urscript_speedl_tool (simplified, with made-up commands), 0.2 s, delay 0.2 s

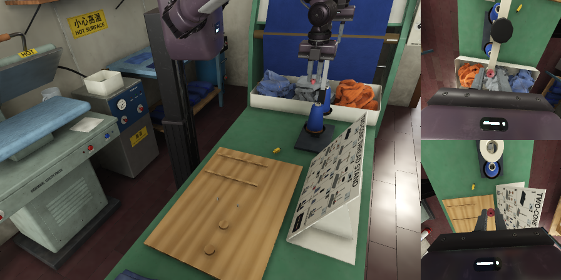R 323 385 884, 0 100 0, 87 0 -49, 16. L 465 328 1114, 0 100 0, -91 0 41, 28. Base. Camera 756, -5 57 82, 100 9 0

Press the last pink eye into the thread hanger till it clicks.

right: speedl(in_tool([0.000, 0.000, 0.000, 0.00, 0.00, 0.00]), a=5)
right: rq_move(255)
left: speedl(in_tool([-0.002, 0.000, -0.017, 0.00, 0.00, 0.00]), a=5)
left: rq_move(179)
set_base([0.000, 0.000, 0.00])
